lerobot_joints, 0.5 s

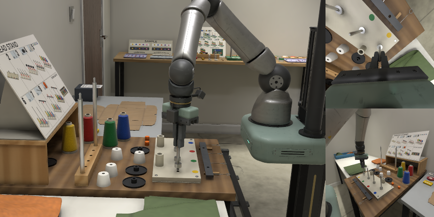R joints 7 42 60 115 -47 52 -149, 396 290 914, 0 0 -100, -73 68 0, 7. Torso joints 518. Camera 442 1478 1353, 1 -96 -27, -100 -1 2
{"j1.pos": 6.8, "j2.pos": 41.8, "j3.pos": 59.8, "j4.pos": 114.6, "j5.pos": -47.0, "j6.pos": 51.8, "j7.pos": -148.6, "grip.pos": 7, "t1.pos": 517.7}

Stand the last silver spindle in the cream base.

{"j1.pos": 6.1, "j2.pos": 42.4, "j3.pos": 58.9, "j4.pos": 114.8, "j5.pos": -47.8, "j6.pos": 51.0, "j7.pos": -147.9, "grip.pos": 0, "t1.pos": 517.7}
